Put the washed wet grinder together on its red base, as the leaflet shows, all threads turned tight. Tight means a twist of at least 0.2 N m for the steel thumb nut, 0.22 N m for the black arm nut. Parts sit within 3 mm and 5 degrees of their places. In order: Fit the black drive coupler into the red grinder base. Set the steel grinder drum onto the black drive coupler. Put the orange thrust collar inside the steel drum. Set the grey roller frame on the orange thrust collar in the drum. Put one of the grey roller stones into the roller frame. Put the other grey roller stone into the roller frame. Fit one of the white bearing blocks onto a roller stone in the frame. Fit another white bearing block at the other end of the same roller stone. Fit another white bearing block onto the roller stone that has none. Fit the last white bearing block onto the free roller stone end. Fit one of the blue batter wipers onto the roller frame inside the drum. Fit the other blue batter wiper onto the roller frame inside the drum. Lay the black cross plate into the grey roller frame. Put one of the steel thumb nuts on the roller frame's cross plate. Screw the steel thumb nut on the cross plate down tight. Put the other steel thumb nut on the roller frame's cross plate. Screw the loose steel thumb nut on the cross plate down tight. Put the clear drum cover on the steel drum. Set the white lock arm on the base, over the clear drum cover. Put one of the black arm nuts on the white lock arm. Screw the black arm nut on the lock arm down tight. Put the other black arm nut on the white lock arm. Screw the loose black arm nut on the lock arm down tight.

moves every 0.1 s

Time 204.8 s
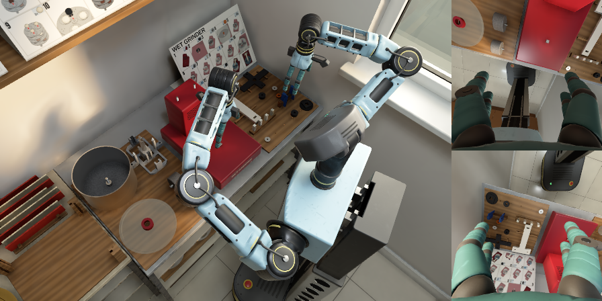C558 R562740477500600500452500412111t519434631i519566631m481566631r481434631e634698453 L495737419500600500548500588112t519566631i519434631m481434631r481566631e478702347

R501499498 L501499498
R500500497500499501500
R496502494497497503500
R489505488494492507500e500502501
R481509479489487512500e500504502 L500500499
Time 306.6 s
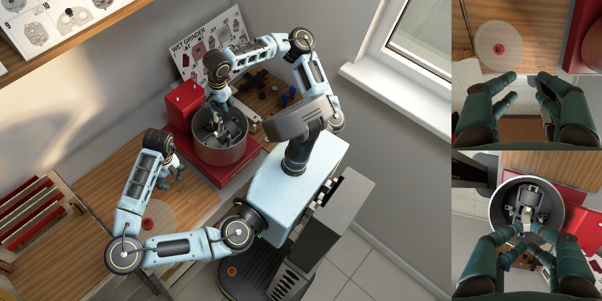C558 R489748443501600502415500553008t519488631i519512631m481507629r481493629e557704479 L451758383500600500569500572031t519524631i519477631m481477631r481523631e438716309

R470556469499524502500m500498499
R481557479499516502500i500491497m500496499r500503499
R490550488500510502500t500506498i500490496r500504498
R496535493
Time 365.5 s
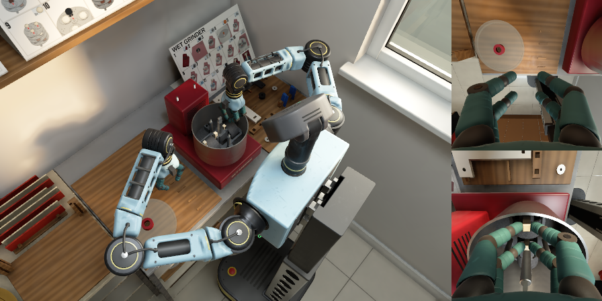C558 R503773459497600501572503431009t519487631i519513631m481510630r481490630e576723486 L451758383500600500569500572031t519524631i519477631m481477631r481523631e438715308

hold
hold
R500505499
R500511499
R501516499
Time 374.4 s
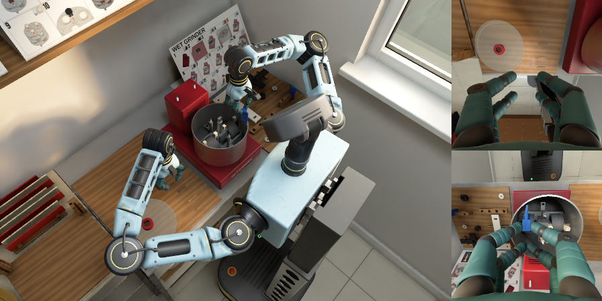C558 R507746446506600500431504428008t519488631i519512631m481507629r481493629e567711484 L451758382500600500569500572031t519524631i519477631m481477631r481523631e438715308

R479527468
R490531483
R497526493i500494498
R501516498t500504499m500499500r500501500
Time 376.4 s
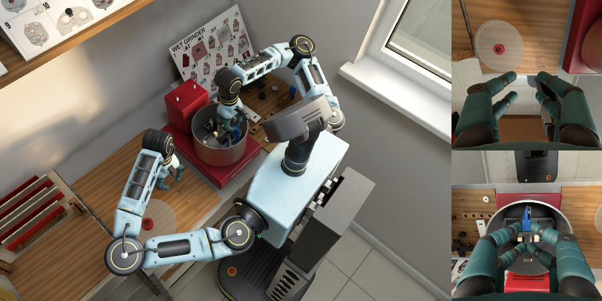C558 R502760438506600499431503428007t519488631i519512631m481506629r481494629e560715483 L451758382500600500569500572031t519524631i519477631m481477631r481523631e438715308

R501532499498500500500i500492497
R501536499497501499500t500504498m500498499r500502499
R501532499t500504498i500494497m500499499r500501499
R502525499t500503499i500495498m500501500r500499500e501508501
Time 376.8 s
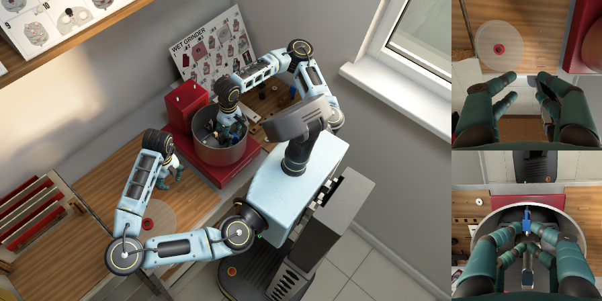C558 R502770438507600496430502429008t519488631i519512631m481507629r481493629e560721484 L451758383500600500569500572031t519524631i519477631m481477631r481523631e438715308

R502518498
R501513499t500505498i500492497m500497499r500503499
R501510499i500491497m500496499r500504499
R501508500
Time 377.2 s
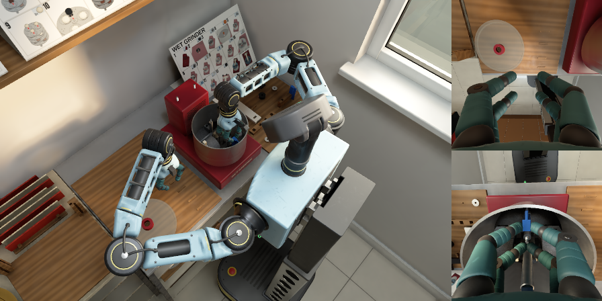C558 R502776438507600496430502429007t519488631i519512631m481507629r481493629e561722484 L451758382500600500569500572031t519524631i519477631m481477631r481523631e438715308

R501508500
R501507499
Rt500504499i500493497m500498499r500502499
hold
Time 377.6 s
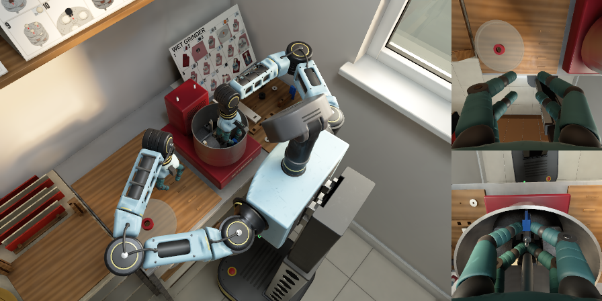C558 R502778438507600496430502429008t519488631i519512631m481507629r481493629e560723484 L451758382500600500569500572031t519524631i519477631m481477631r481523631e438715308

Ri500494498m500499500r500501500
Rt500504499
Rt500503499i500495498m500500499r500500499
Ri500496498m500501500r500499500
R501502500t500502500i500497499m500502501
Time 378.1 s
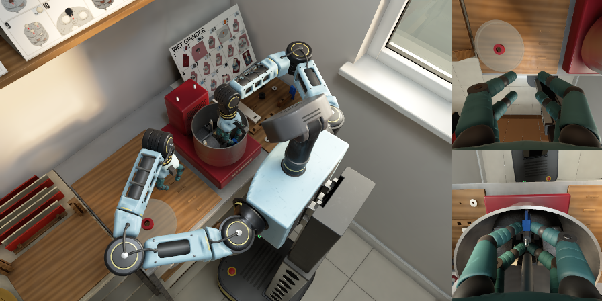C558 R502778438507600496430502429008t519488631i519512631m481507629r481492629e560723484 L451758382500600500569500572031t519524631i519477631m481477631r481523631e438715308

R501505500t500502499m500501500
R501509500t500503499i500494498m500499500r500501500
R501511500i500495498m500499500r500501500
R502509499t500502499
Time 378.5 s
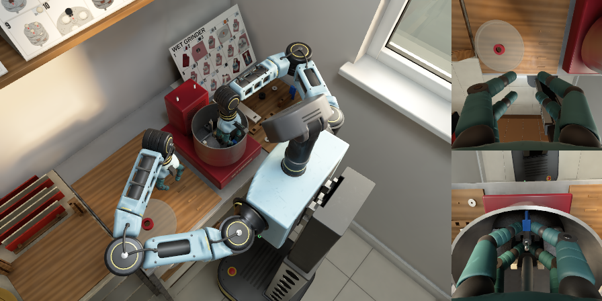C558 R502781438507600496430502429008t519488631i519512631m481508630r481492630e560725484 L451758382500600500569500572031t519524631i519477631m481477631r481523631e438715308

Rr500499500
R501502499i500496499
hold
R501500500t500504499i500494498m500499499r500502499
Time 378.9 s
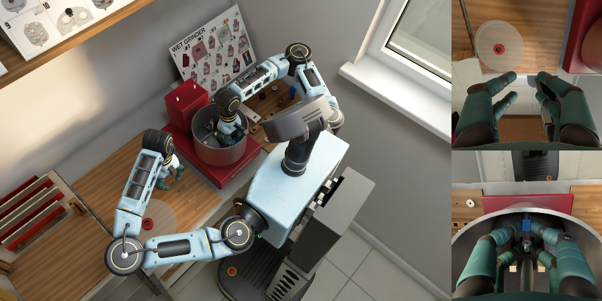C558 R502782438507600496430502429008t519488631i519512631m481508630r481492630e560725484 L451758382500600500569500572031t519524631i519477631m481477631r481523631e438715308

Rm500498499
Rt500503499i500495498
Rt500501499i500498499m500500501r500500501
Rt500499500i500501500m500502500r500498500
Rt500496500i500503500m500504500r500496500
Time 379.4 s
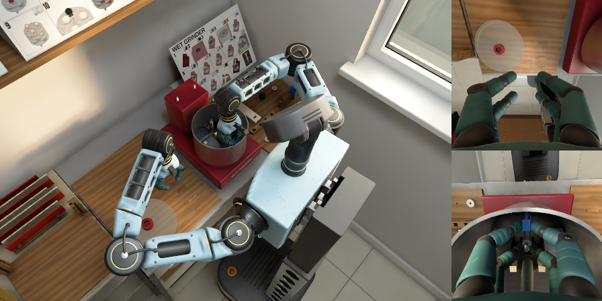C558 R502782438507600496430502429010t519487631i519513631m481508630r481492630e561725484 L451758382500600500569500572031t519524631i519477631m481477631r481523631e438715308

Rt500494500i500505500m500506500r500494500
Rt500494500i500506500m500509501r500492501
Rt500497500i500504500m500508501r500493501
Rr500495501
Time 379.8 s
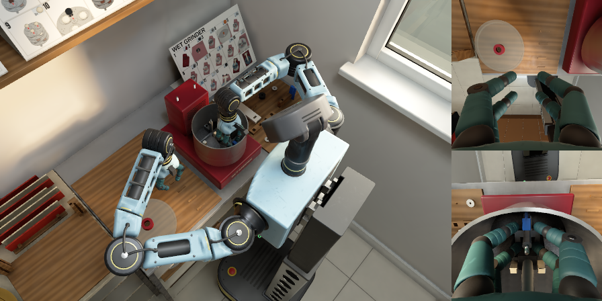C558 R502782438507600496430502429021t519481631i519519631m481517631r481484630e561725484 L451758382500600500569500572031t519524631i519477631m481477631r481523631e438715308

Rr500497501
Rr500498501
Rm500501500
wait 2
R501486499
R501471500
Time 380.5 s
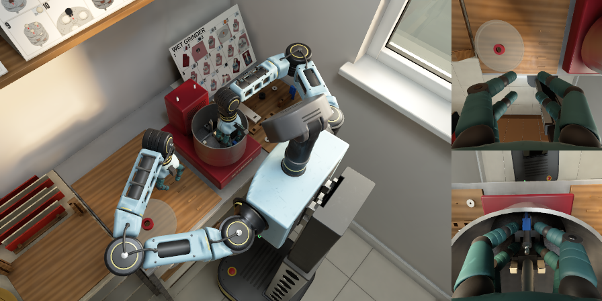C558 R502781438507600496430502429022t519481631i519519631m481519631r481481631e561725484 L451758382500600500569500572031t519524631i519477631m481477631r481523631e438715308

R502453502
R507445507
R519455524500500501500e528483503
R533472542
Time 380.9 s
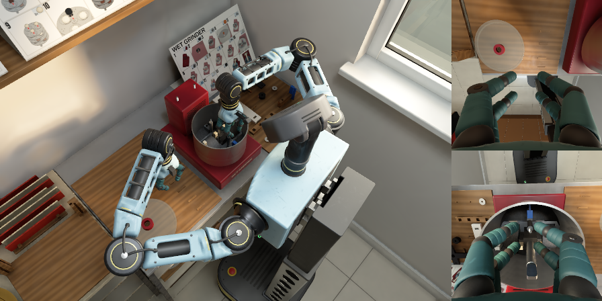C558 R503767439506600496430501429022t519481631i519519631m481519631r481481631e564719485 L451758382500600500569500572031t519524631i519477631m481477631r481523631e438715308

R543488556501500501500
R548496561
R549500562
R548503561502500500500r500499500
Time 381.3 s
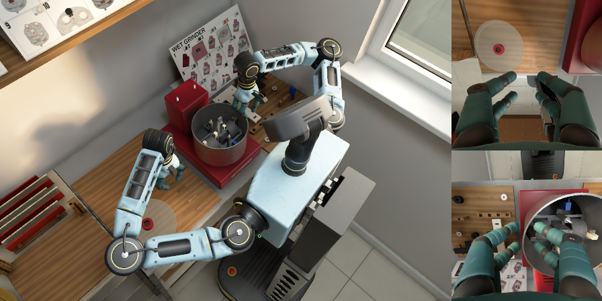C558 R518762460504600496430500429022t519481631i519519631m481519631r481481631e588721485 L451758383500600500569500572031t519524631i519477631m481477631r481523631e438715308

R547508561502500500500
R547514560502500501500
R546521559
R546526558502500500500
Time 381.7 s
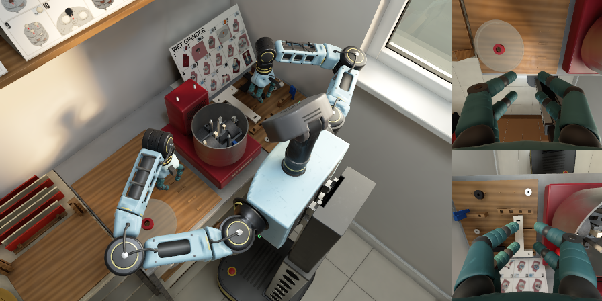C558 R534766481502600496430499429022t519481631i519519631m481519631r481481631e608725479 L451758383500600500569500572031t519524631i519477631m481477631r481523631e438715308

R545529557502500500500
R545531557
R544531557503500500500
R544531556503500501500
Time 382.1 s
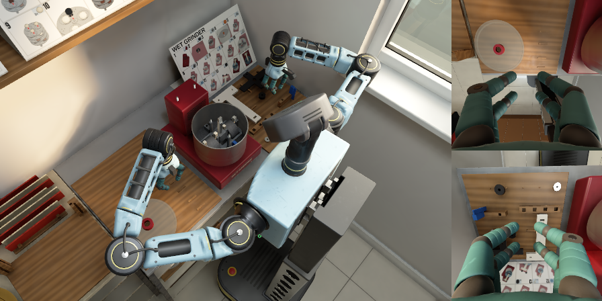C558 R548777500502600497430499429022t519481631i519519631m481519631r481481631e618727473 L451758383500600500569500572031t519524631i519477631m481477631r481523631e438715308

R544531556
R545531556e506504496
R543530554502500500500
R539530549
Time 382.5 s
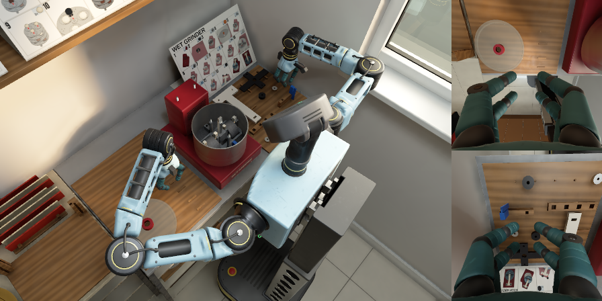C558 R563787520500600498430499429022t519481631i519519631m481519631r481481631e621728471 L451758383500600500569500572031t519524631i519477631m481477631r481523631e438716308

R528529535503500500500
R517528520
R508520507
hold
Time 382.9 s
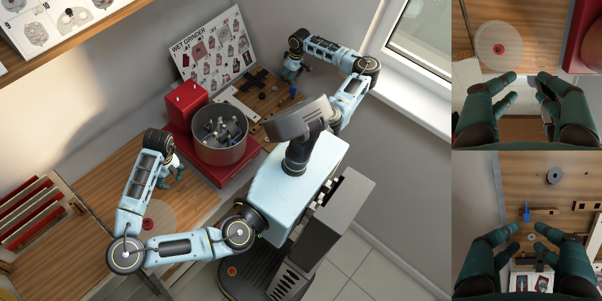C558 R570796529500600499430499429022t519481631i519519631m481519631r481481631e619728472 L451758383500600500569500572031t519524631i519477631m481477631r481523631e438716308

R502502499501500500500
hold
hold
hold
